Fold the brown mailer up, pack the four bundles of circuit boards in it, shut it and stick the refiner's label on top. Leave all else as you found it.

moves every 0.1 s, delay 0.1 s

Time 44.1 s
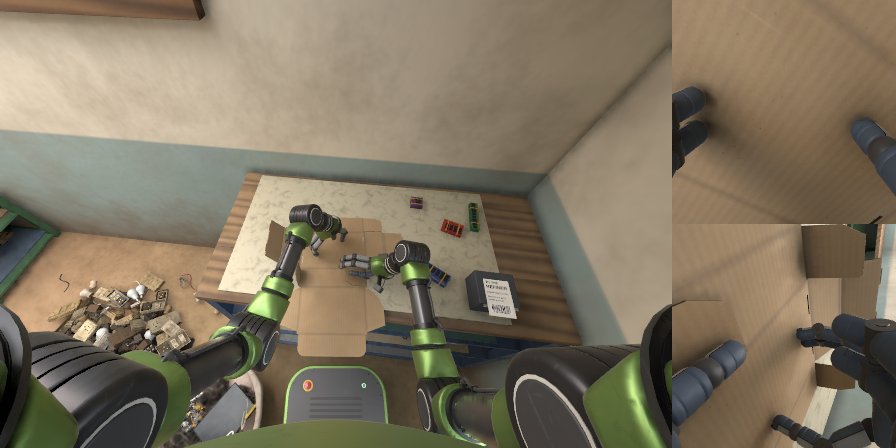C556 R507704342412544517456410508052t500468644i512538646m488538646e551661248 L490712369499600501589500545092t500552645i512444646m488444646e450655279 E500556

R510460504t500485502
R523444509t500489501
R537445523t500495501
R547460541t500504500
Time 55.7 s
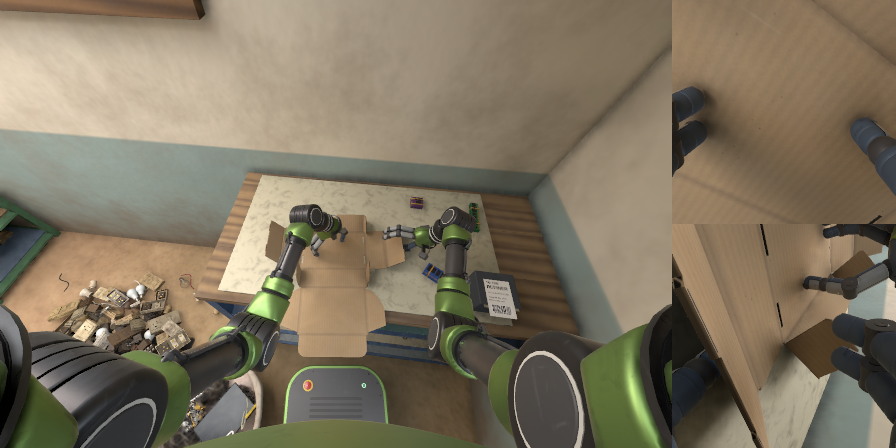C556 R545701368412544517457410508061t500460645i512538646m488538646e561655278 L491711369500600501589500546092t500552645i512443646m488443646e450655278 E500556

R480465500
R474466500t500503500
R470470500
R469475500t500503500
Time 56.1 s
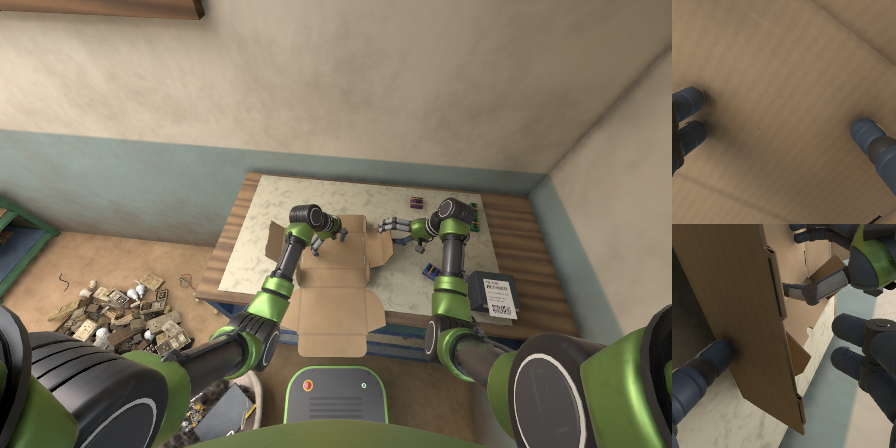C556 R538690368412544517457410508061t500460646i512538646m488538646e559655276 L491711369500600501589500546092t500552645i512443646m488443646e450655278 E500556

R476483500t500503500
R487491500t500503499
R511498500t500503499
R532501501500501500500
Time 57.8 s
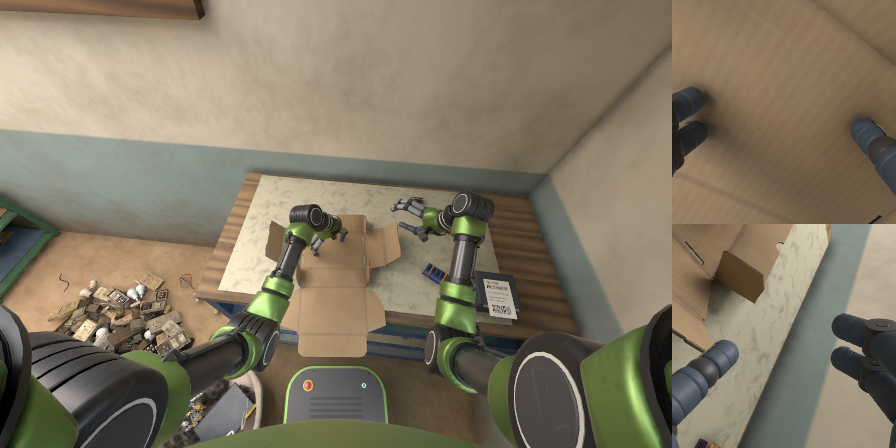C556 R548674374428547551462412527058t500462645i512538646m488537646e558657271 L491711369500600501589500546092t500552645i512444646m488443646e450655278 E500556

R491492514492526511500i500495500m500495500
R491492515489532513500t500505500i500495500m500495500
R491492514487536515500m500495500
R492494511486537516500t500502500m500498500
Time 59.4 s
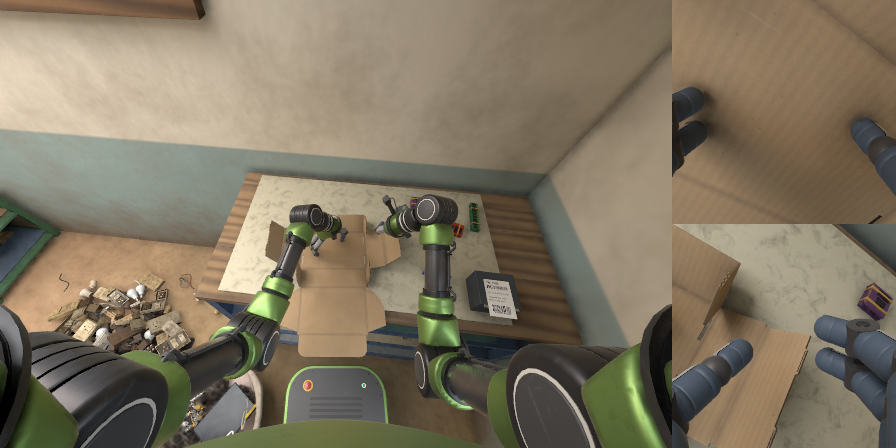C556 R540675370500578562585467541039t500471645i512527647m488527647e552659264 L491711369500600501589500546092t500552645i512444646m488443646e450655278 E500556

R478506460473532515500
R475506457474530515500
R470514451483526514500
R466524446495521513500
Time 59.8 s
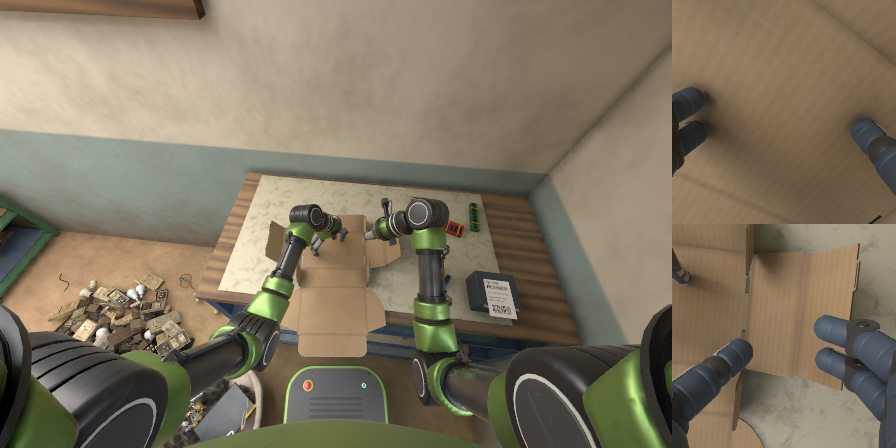C556 R532677356503593536599491514039t500471645i512527647m488528647e551659261 L491711369500600500589500546092t500552645i512444646m488443646e450655278 E500556

R469534446512513509500
R477538452526506505500
R488539465532502502500
R497538478532500500500
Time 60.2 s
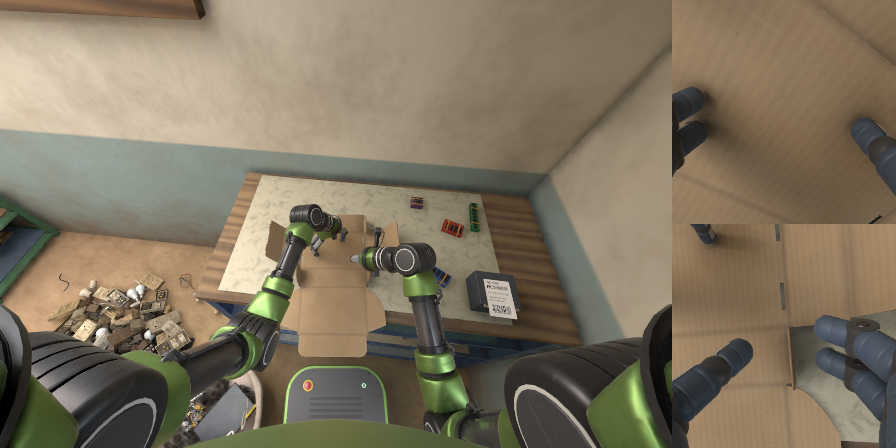C556 R522688340500588548600501499039t500471645i512527647m488528647e553660236 L491711369500600501589500546092t500552645i512444646m488444646e450655278 E500556

R502538488526500499500
R505536493520501498500
R504526496513501499500
hold
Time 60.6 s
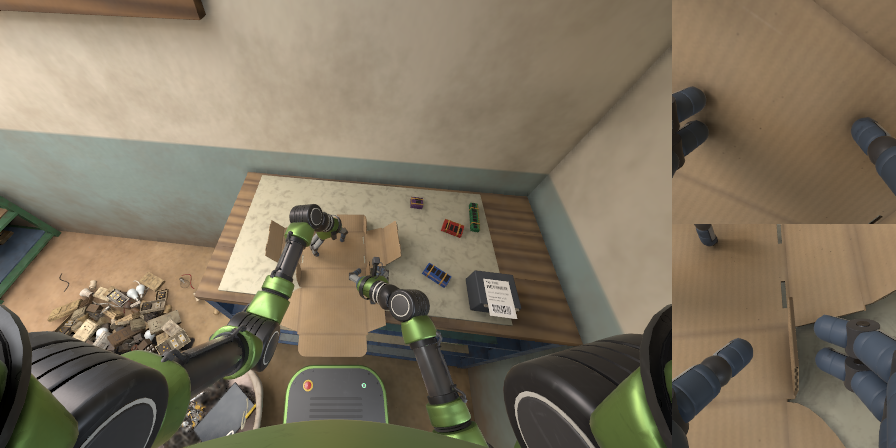C556 R522699336501571570600500499039t500471645i512527647m488528647e559654214 L491711369500600501589500546092t500553645i512444646m488444646e450655278 E500556

hold
R500501501
hold
hold
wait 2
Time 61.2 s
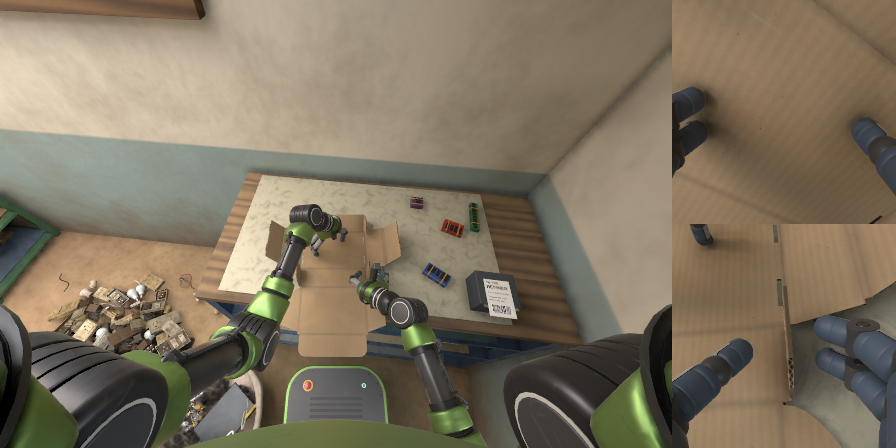C556 R523701336501568573600500498039t500471645i512527647m488528647e560653212 L491711369500600501589500546092t500553645i512444646m488444646e450655278 E500556

R500501501
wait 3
Rt500504500i500496500m500496500
Ri500495500m500495500
Rt500504500i500495500m500495500
Rt500504500i500495500m500495500
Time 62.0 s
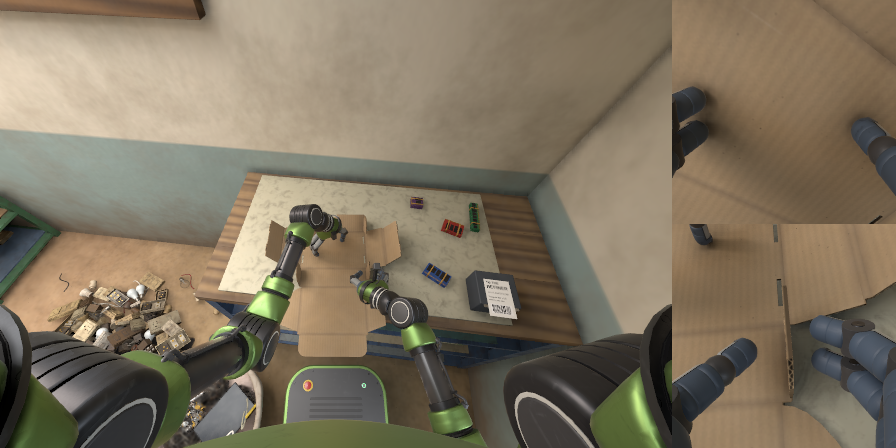C556 R523702336501568573600500498032t500475645i512524647m488524647e559654212 L491711369500600501589500546092t500553645i512444646m488444646e450655278 E500556

Rt500504500i500495500m500495500
Rt500504500i500495500m500495500
Rt500504500i500495500m500495500
Rt500504500i500495500m500495500
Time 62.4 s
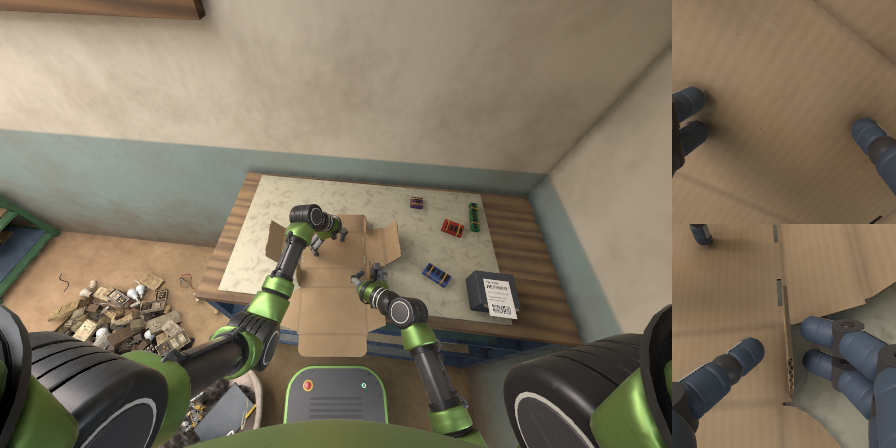C556 R523701336501568573600500498022t500479645i512518647m488518647e559654212 L491711369500600501589500546092t500553645i512444646m488444646e450655278 E500556

Rt500504500i500495500m500495500
Rt500504500i500495500m500495500
Rt500504500i500495500m500495500
Rt500504500i500495500m500495500
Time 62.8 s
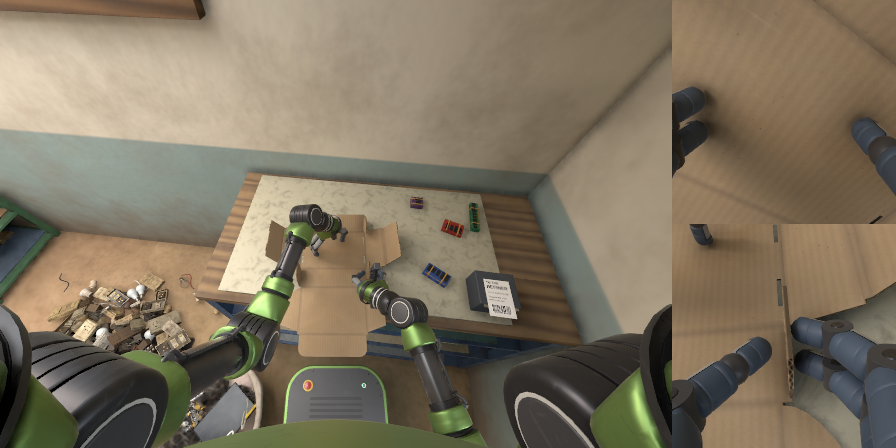C556 R523701336501568573600500498012t500484645i512512647m488513647e559654212 L491711369500600501589500546092t500553645i512444646m488444646e450655278 E500556

Rt500504500i500495500m500495500
Rt500504501i500495500m500495500
Rt500504501i500495500m500495500
Rt500505500
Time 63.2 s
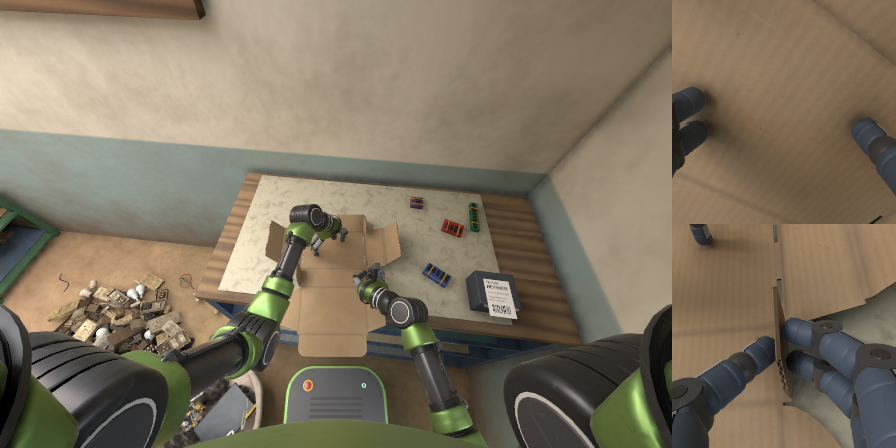C556 R523701336501568573600500498002t500489646i512507647m488508647e559654212 L491711369500600501589500546092t500553645i512444646m488444646e450655278 E500556

Rt500505497i500496498m500495498
Rt500515492i500488494m500488494
Rt500523486i500481489m500481489
Rt500525485i500480489m500479488
Ri500480489
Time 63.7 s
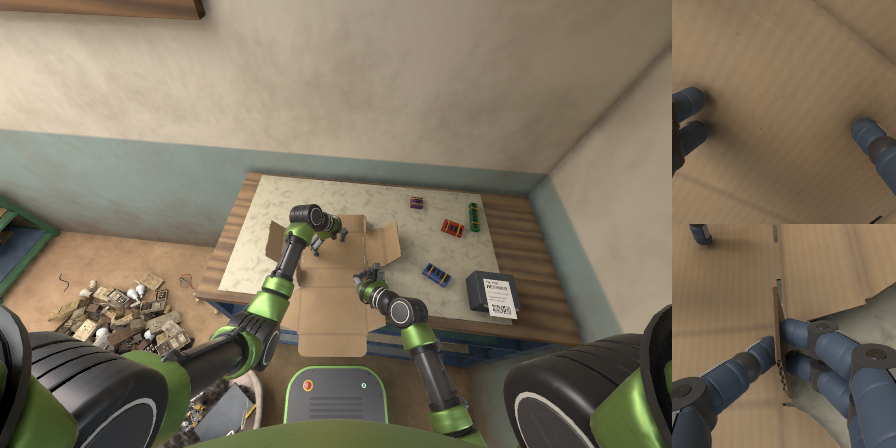C556 R523702336501568573600500498000t500491645i512505646m488506647e559654212 L491711369500600501589500546092t500553645i512444646m488444646e450655278 E500556

R499498502497500500500
R498497504494500500500
R498494509488500500500
R498492513482500500500
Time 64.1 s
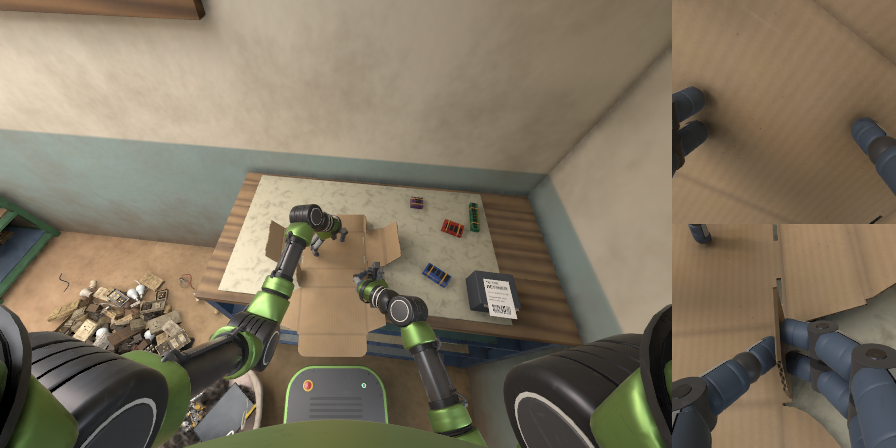C556 R523701337501570571600500498000t500491644i512505646m488506646e559654213 L491711369500600501589500546092t500553645i512444646m488444646e450655278 E500556

R499491518476500500500
R500491521473500501500
R500492523471500501500
R501494525471500500500
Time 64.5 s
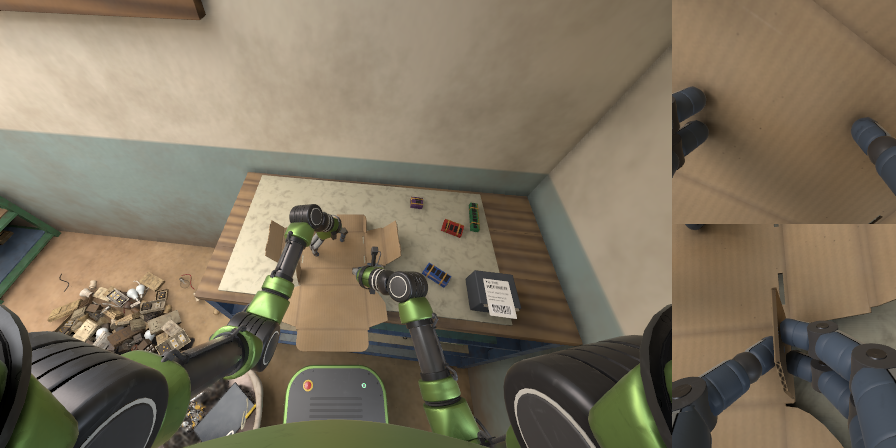C556 R522700341501584554600500498000t500492644i512505646m488506646e555658226 L491711369499600501589500546092t500553645i512444646m488444646e450655279 E500556

R501497525472500500500
R501500524475500500500
R500504520481500500500
R500506516487500500500
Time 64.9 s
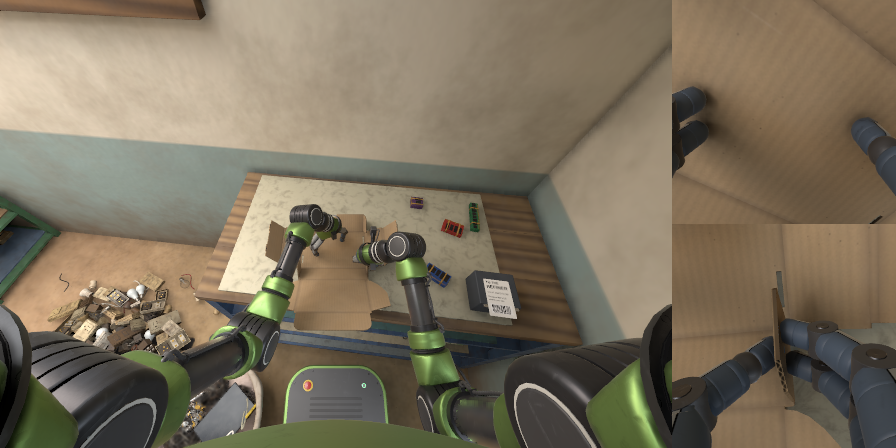C556 R523698347500597525600500499000t500492644i512505646m488506646e551661249 L491711369499600501589500546092t500553645i512444646m488444646e450655279 E500556

L499507496
R500506506 L499501496
L500492497
L500484497
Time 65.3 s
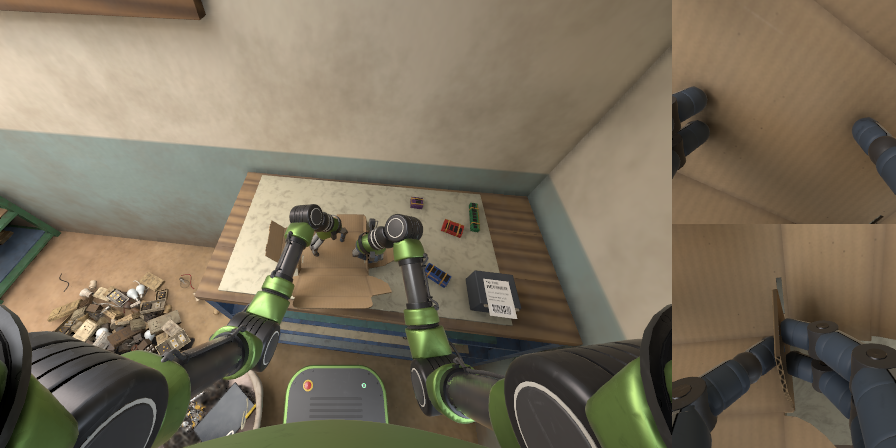C556 R523699350500599513600500499000t500492644i512505646m488506645e550660258 L491711369499600500589500546092t500554645i512445646m488445646e450655278 E500556

L500483499i500501500
L499488499t500501500i500499500m500499500
Lm500499500
hold
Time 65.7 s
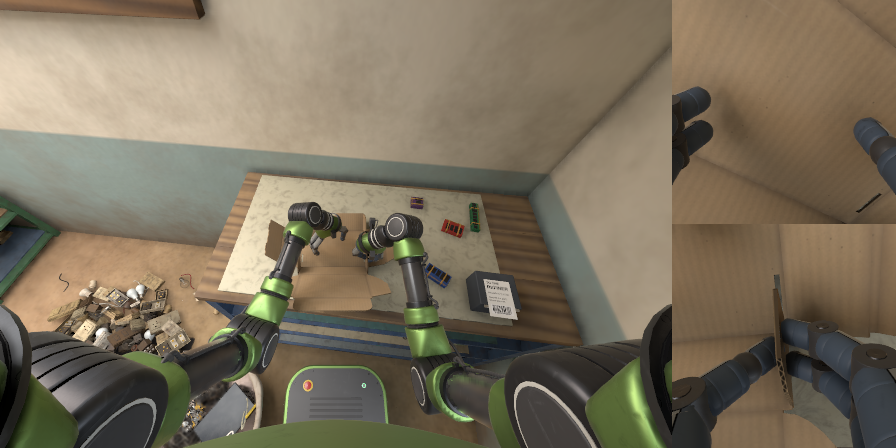C556 R523698350500599514600500499000t500492644i512505646m488506645e550660258 L491707367500600500589500546091t500554646i512447647m488446647e450655277 E500556

hold
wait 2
L500500501
L499500501
hold
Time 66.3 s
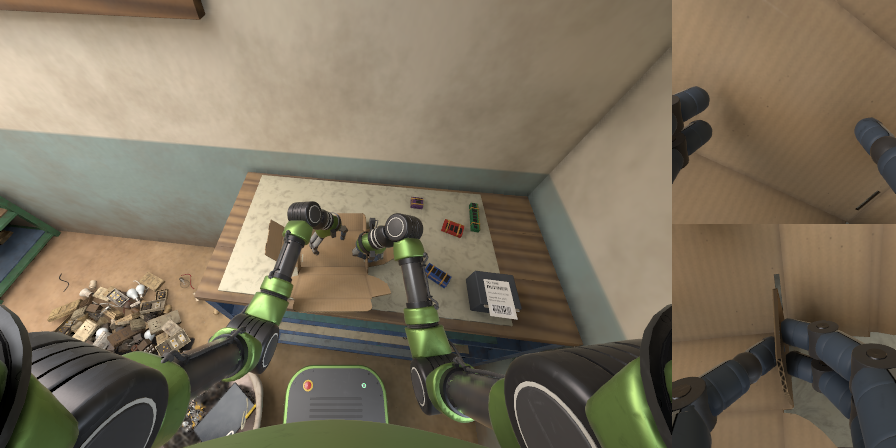C556 R523698350500599514600500499000t500492644i512505646m488506645e550660258 L491707368500600500589499546092t500555646i512446647m488446647e450655277 E500556

hold
hold
L500478487t500496500i500503500m500504500
L501457474500501499500t500488500i500511500m500511500
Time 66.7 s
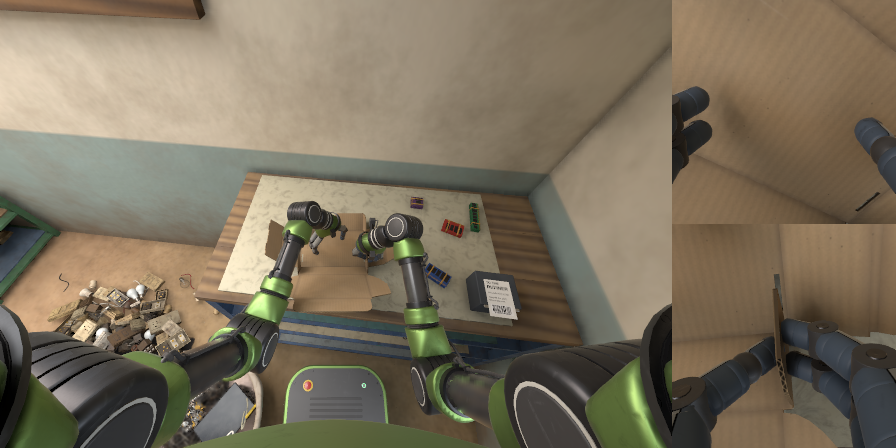C556 R523698350500599514600500499000t500492644i512505646m488506645e550660258 L490707368500600500589499546092t500555646i512446647m488446647e450655277 E500556

Rt500523487i500479488m500480490 L500442457500505495500t500488500m500511500
L499439445499511490500t500488500i500511500m500511500
L497441436500518484500t500488500i500511500m500512500
L497444432501524480500t500488500i500512500m500512500
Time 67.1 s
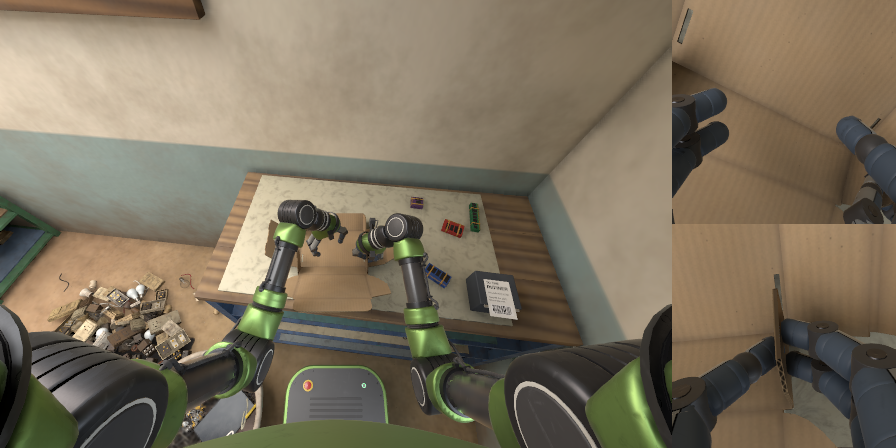C556 R523698350500599514600500499000t500492644i512505646m488506645e550660258 L491689354507600500591493540066t500541646i512458647m488458647e448658269 E500556

L497447431504528479500t500490500i500512500m500512500
L497451433506528480500t500495500i500505500m500505500
L497467436506524484500t500497500i500505500m500505500
R500506500499500500500 L498484440505518488500t500494499i500504499m500504499
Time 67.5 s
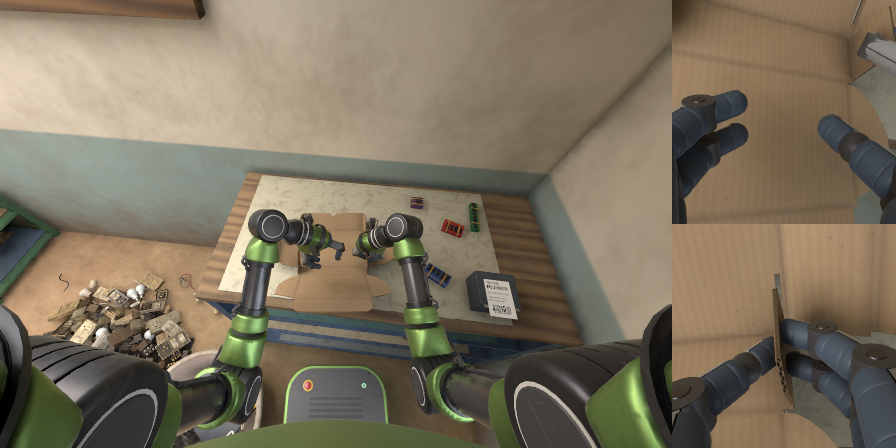C556 R523698350500599514600500499000t500492644i512505646m488506645e550660258 L490672333529596500595471512044t500530646i512469647m488470647e443660256 E500556

R500506503497500500500 L499502451503511493500t500499500i500503500m500502500
R500507506495500500500 L500511463
R500508509493501500500 L500516476
R501510512491501500500 L500518483
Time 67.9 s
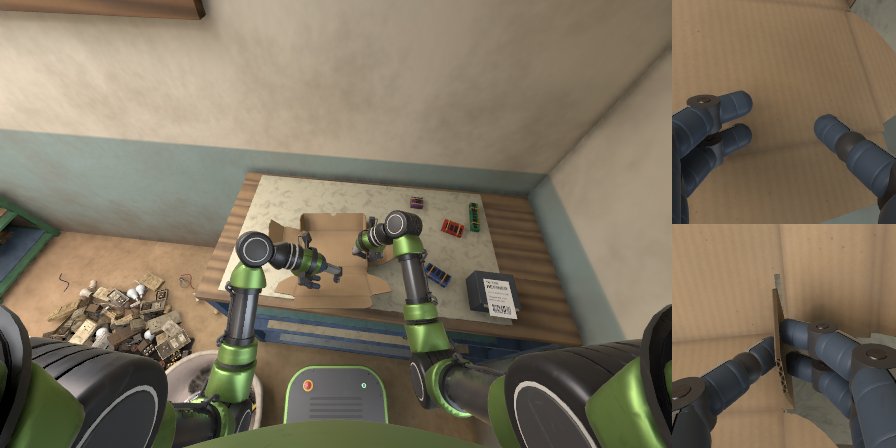C556 R523699351500599510600500499000t500492644i512505646m488506645e550660261 L490671318537593500593463498040t500528646i512472647m488472647e440660242 E500556

R501511513490500500500 L500520488
R501512514490500500500t500524486i500480489 L500523490
R501515513489500500500 L500525494m500499500
R501517514488500500500 L500527498
